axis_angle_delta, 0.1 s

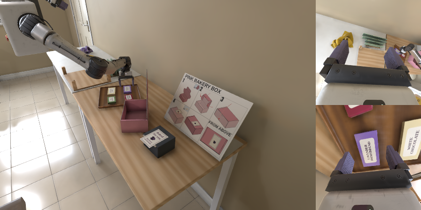R 508 -323 840, -11 -20 -97, -89 46 0, 85. L 358 359 1333, 80 -15 -58, -5 -98 18, 94. Base. Camera -70 -1465 1449, 52 67 -53, 79 -61 0

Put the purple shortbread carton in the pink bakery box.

right position: 0.0 0.0 -2.4; rotation: 0.36 -0.93 0.13 0.1
left position: 0.0 0.0 0.0
base: 0.0 0.0 0.0
